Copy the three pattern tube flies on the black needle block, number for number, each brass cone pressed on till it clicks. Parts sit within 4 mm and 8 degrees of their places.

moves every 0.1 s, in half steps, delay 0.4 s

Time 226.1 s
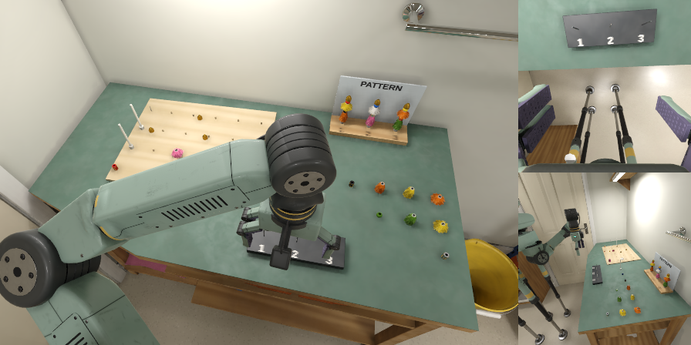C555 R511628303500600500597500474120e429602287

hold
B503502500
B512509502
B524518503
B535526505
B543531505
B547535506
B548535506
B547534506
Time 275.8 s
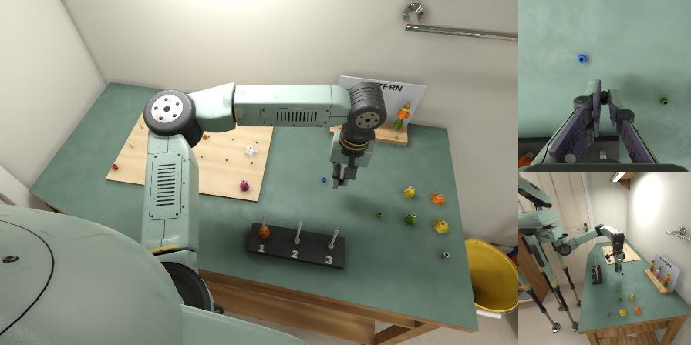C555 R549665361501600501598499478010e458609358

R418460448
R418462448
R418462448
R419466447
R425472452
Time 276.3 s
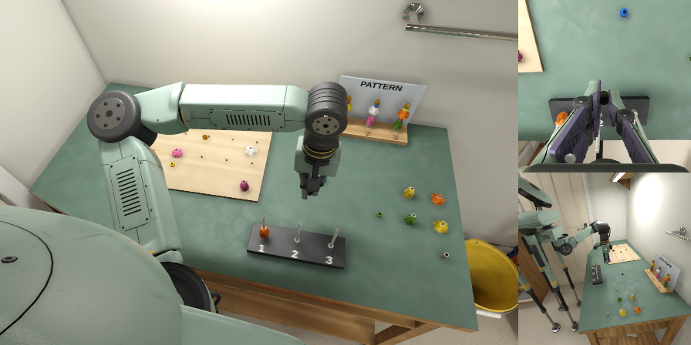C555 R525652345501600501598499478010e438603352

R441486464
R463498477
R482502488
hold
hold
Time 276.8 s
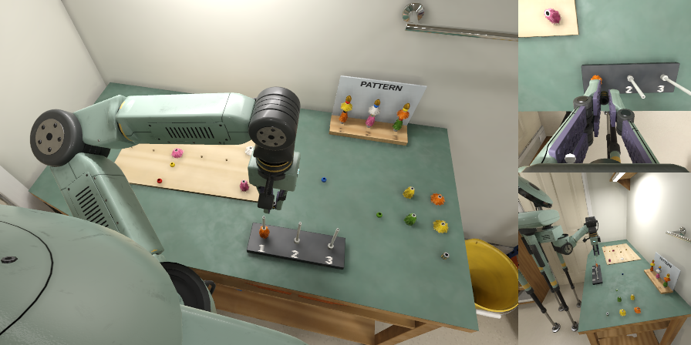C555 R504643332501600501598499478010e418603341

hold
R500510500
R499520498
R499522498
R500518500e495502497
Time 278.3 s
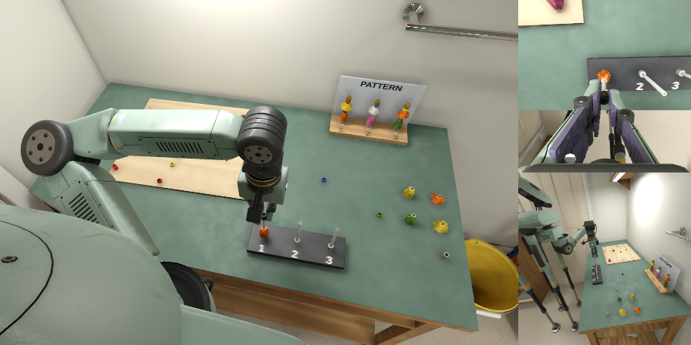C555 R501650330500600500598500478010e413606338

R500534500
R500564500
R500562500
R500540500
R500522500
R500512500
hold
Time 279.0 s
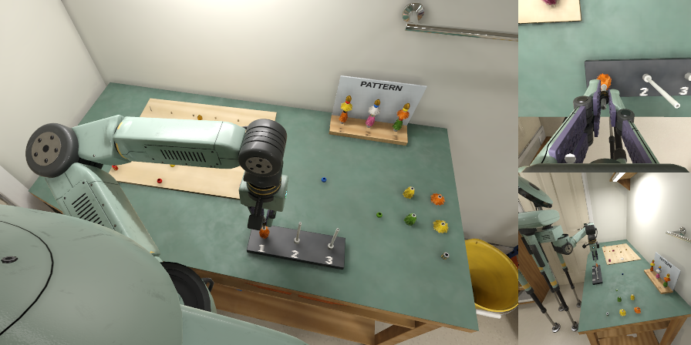C555 R501659330500600500598500478010e412610339

hold
hold
R500502500500500500514
hold
hold
hold
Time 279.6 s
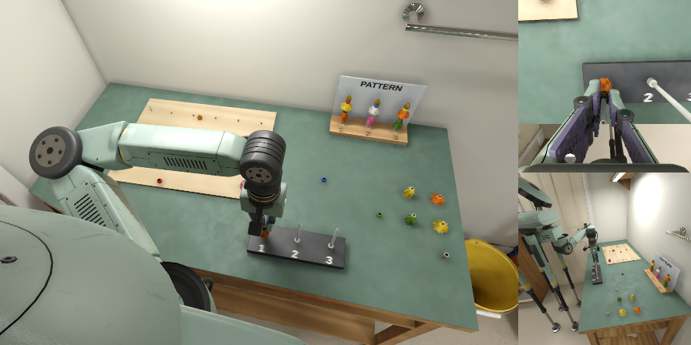C555 R501663330500600500598500478010e412613340

hold
hold
hold
hold
R500484500
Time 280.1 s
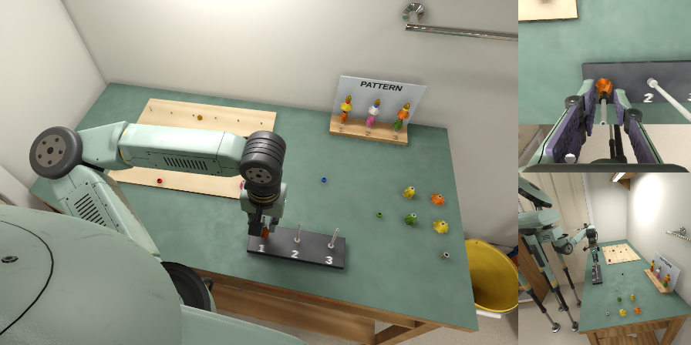C555 R501663330500600500598500478024e412613340

R500468500
R500458500
R500454500
R500450500
R502446499
R511438501
R525432501500500500519e534450503
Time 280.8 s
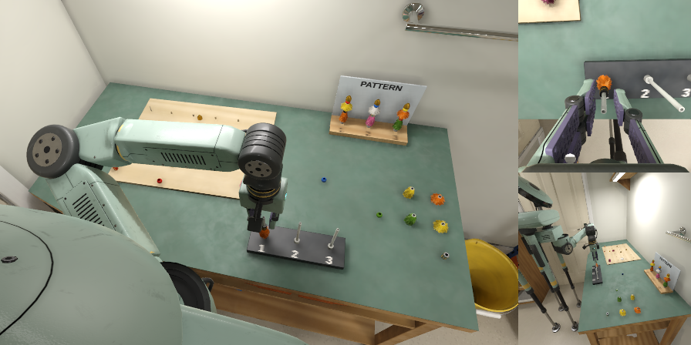C555 R501658330500600500598500478024e412610339

R557442503
R584460504
R601484506
R605504507500500500500
R605518507e606494540
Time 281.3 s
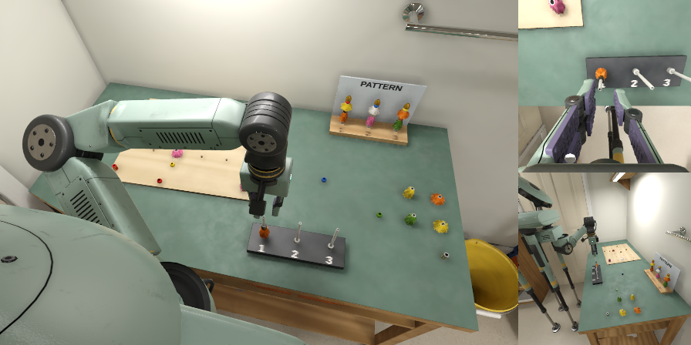C555 R502644330500600500598500478024e416602339

R603526507e605518542
R603532507e603520535
R601534506
R599534506
R602534508
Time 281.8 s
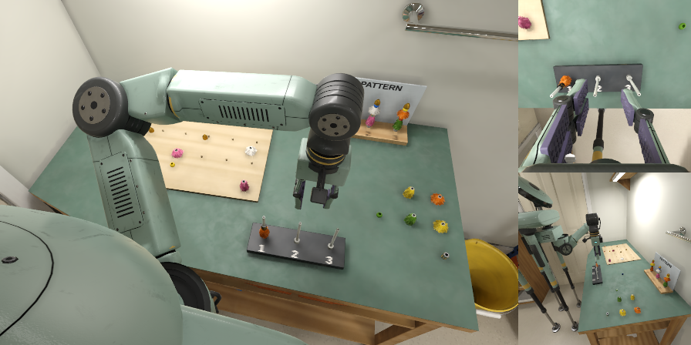C555 R526637331499600500598501478043e442592348

R603536507
R601536506
R601536506
R599536506
R602538508
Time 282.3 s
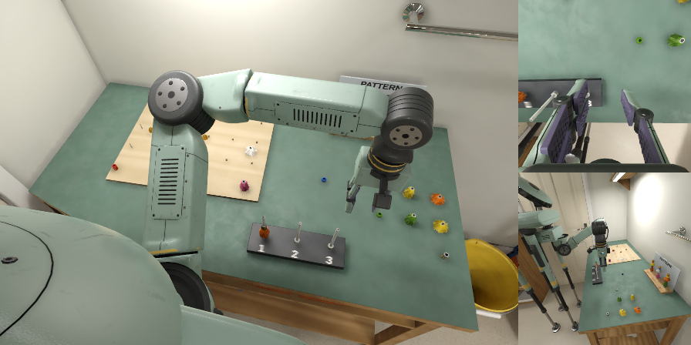C555 R556646333499600500598501478043e469596354

R600538508
R599542506
R595546506
R591550507
R581552507
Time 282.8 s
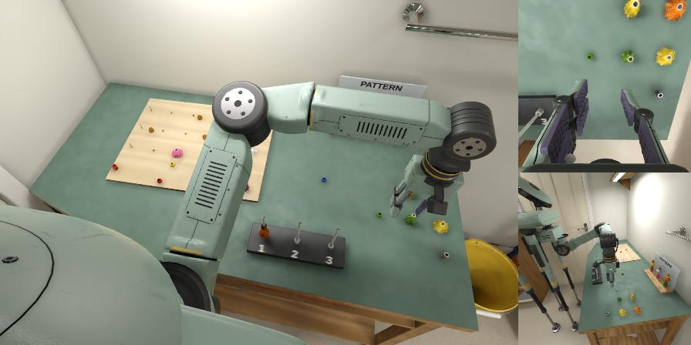C555 R580654335499600500598501478043e495601352

R557550505
R530540504
R513524503
hold
hold
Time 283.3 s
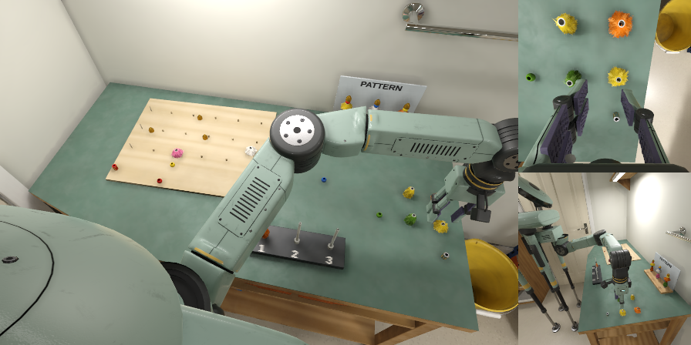C555 R608667336499600499598501478043e518610343

hold
R498518501
R498534501
R500536500
R500522500
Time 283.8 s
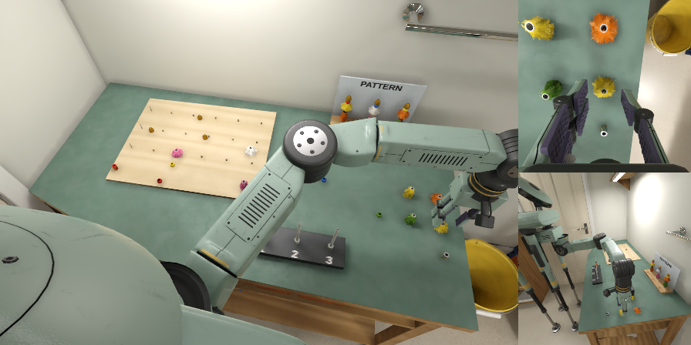C555 R612672337500600500598500478043e522613342

R500512500
R500506500
R500502500
R500500500500500500460
R500500500500500500460
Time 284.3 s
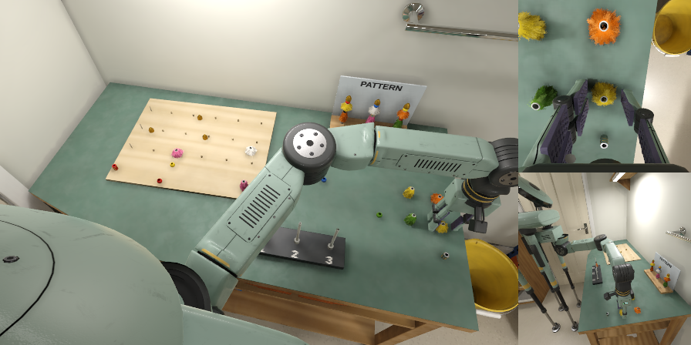C555 R612679337500600500598500478043e521616342

R500500500500500500460
R500500500500500500462
hold
hold
hold
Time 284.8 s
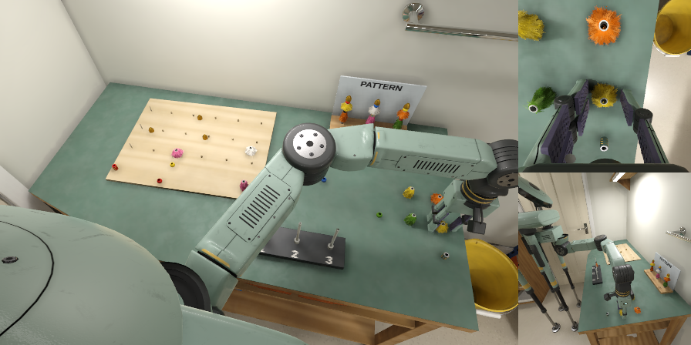C555 R612679337500600500598500478041e521617342

hold
hold
hold
R500488500
R498472499
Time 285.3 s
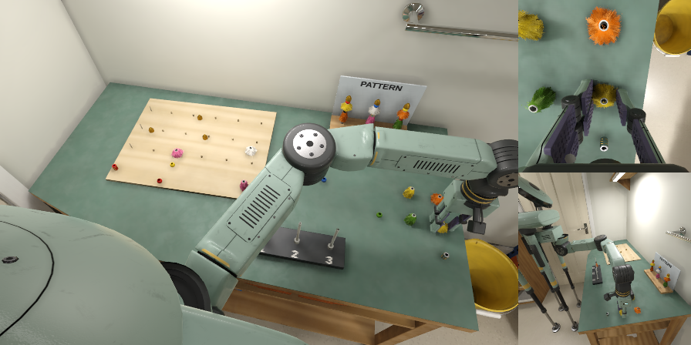C555 R612679337500600500598500478029e521617342

R485448498
R467430499
R441424497
R420434495
R405444494
R397452495
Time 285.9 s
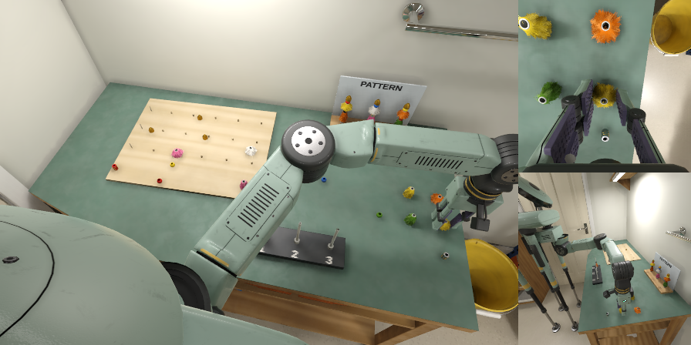C555 R610674337500600500598500478029e520614343

R397460493
R392466492
R391470494e400472514
R391472494
R390472492
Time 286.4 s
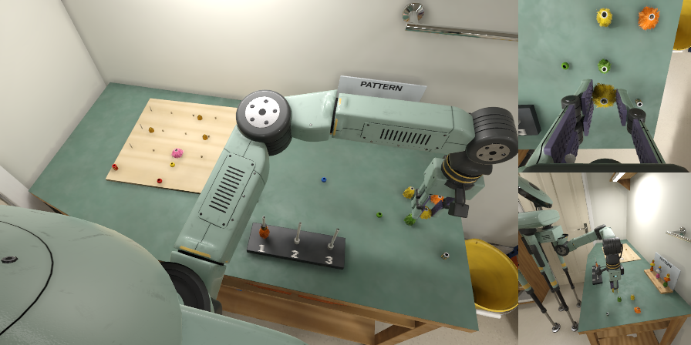C555 R589656335501600501598499478029e500602351

R392472492
R391472494
R391472494
R393472494
R388472493
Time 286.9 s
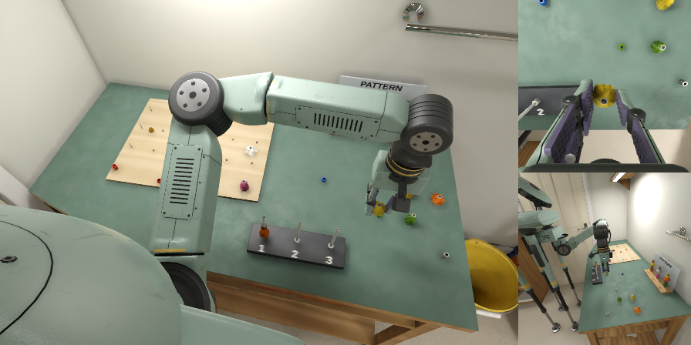C555 R560648333501600501598499478029e472596354

R390474492
R388476493
R391480494
R399484494e406522457
R422494496e423504452
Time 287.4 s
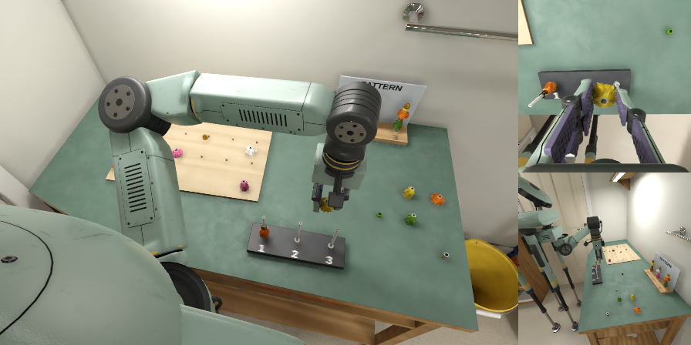C555 R531640332501600501598499478029e444596351

R449504497e444490455
R477504498e472490474
R492502500e491494490
hold
R500500500
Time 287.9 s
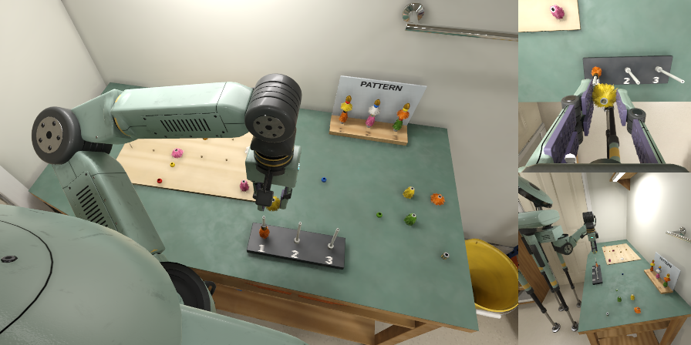C555 R504636330501600501598499478029e418601340

R500502500
R500522500
R500542500
R500548500
R498544501
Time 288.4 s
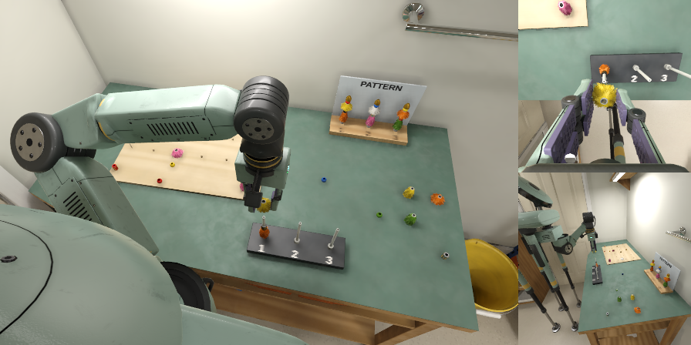C555 R501636329500600500598500478029e414599336

R500532500
R500522500
R500516500
R500514500
R500508500
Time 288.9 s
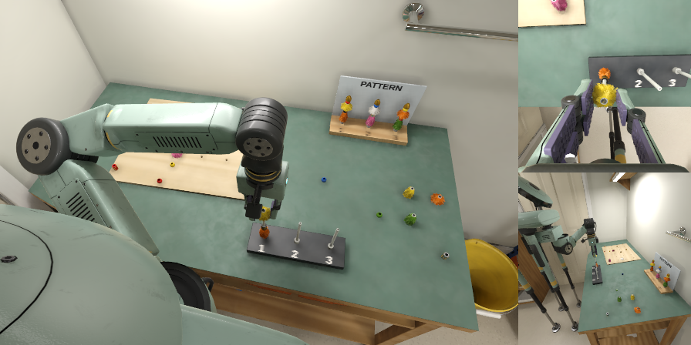C555 R501647330500600500598500478029e413604338

hold
hold
R500522500
R500542500
R500540500
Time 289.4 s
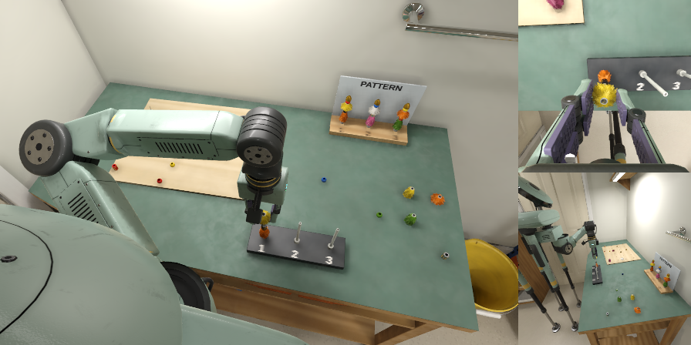C555 R501650330500600500598500478029e412606338

R500528500
R500516500
R500508500
R500504500
hold
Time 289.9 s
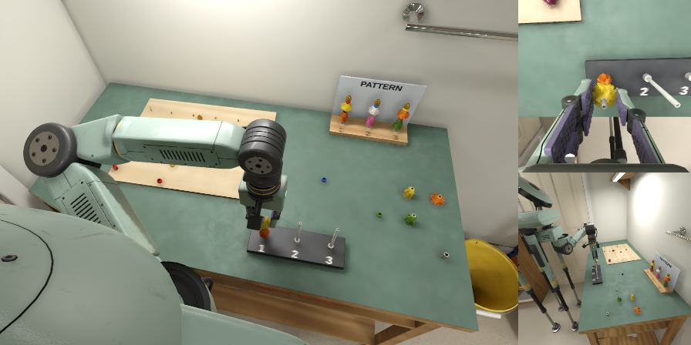C555 R501657329500600500598500478029e412609339

hold
R500502500500500500515
hold
hold
hold
hold
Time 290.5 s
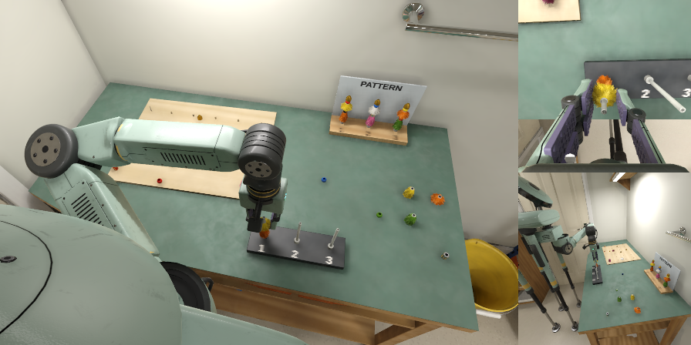C555 R501659330500600500598500478029e412610339

hold
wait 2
R500488500
R500472500
R500452500
R497438503500500500481e501468489
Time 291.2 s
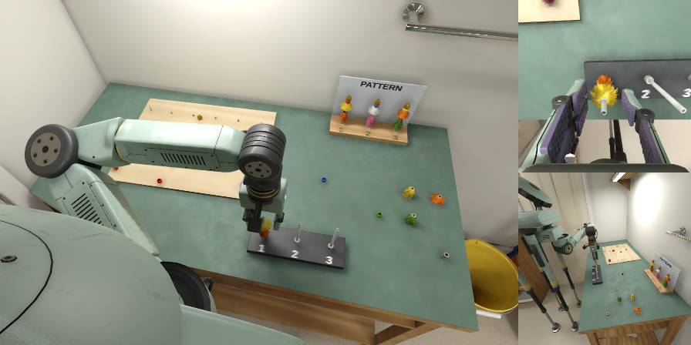C555 R501659330500600500598500478045e412610339

R480438512e486476479
R461448523e464478458
R436476538e441488435
R417506547e428496418
R410524551e431514419
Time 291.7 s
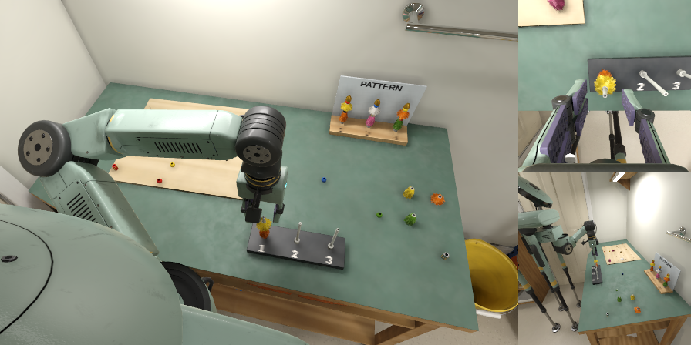C555 R500648330500600500598500478042e412606338

R412532551e441512421
R411536553e449520427
R414534550e459514432
R412536551e468508436
R412538551e473518447
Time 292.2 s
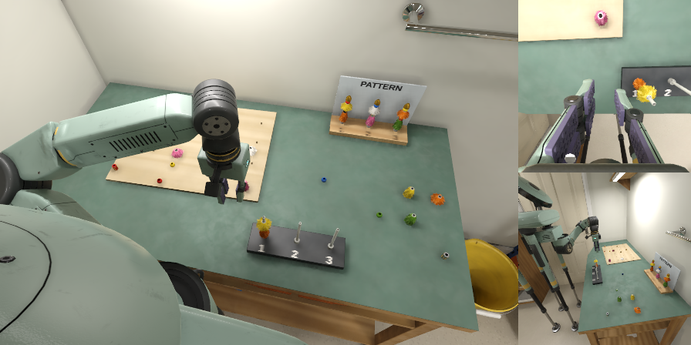C555 R481647341501600500598499478026e397605321

R412536551e477534461
R413536553e482536470
R413536553
R416538550
R420542549
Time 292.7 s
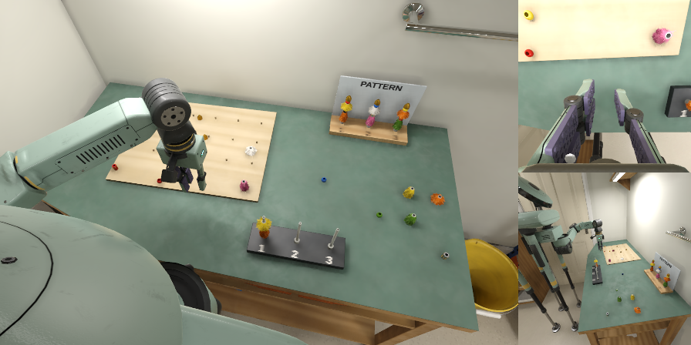C555 R457656355501600500598499478026e386609303

R425542545
R445538534
R468532519
R488520509
hold
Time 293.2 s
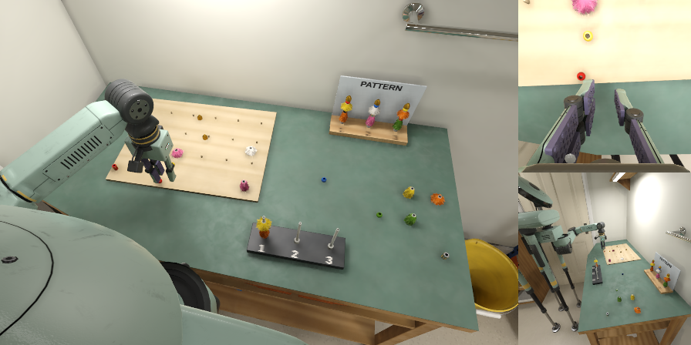C555 R435666368501600500598499478026e382619296

hold
hold
R500500500
hold
R500508500
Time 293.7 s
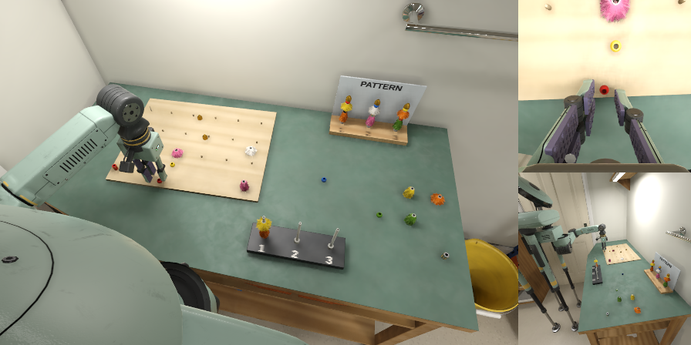C555 R428672371501600500598500478026e381623295

R500520500
R500526500
R500520500
R500512500
R500506500
hold
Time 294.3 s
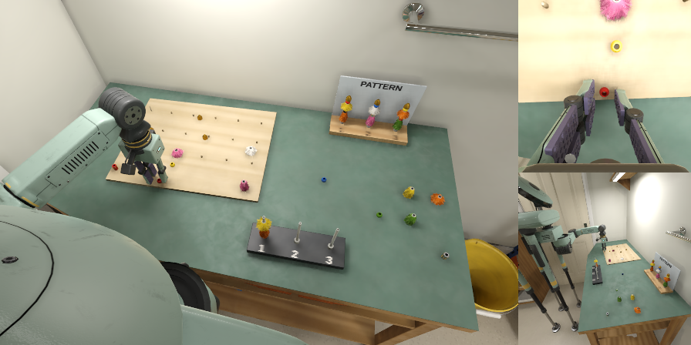C555 R428674371500600500598500478026e381624295

hold
R500500500500500500475
hold
hold
hold
hold
